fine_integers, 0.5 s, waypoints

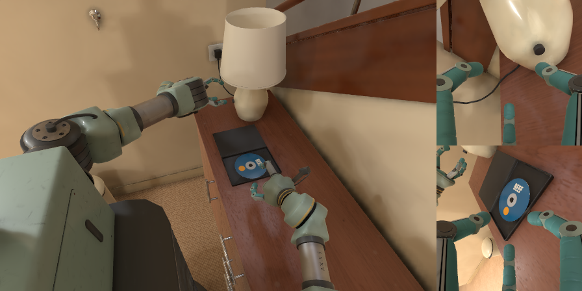R 499 244 90, 0 85 -53, 0 -53 -85, 59, tips 0 -37 146, 32 18 146, -32 19 146. L 483 714 101, 93 16 -34, 11 -98 -16, 81, tips 0 48 147, 42 -24 147, -42 -24 147. Camera 269 -160 717, 15 68 -72, 96 -26 -5
49897,24404,8982,-21282,6,-4,5855,0,-3745,14643,3228,1845,14637,-3221,1861,14613,48297,71443,10132,-24247,-30,-16727,8075,0,4835,14675,4185,-2440,14679,-4191,-2407,14684

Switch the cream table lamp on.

49814,24481,8947,-21255,-24,20,5869,0,-3766,14647,3309,1824,14626,-3170,1850,14634,49211,70983,10132,-24332,-45,-16753,8078,0,4844,14673,4208,-2451,14680,-4193,-2401,14695
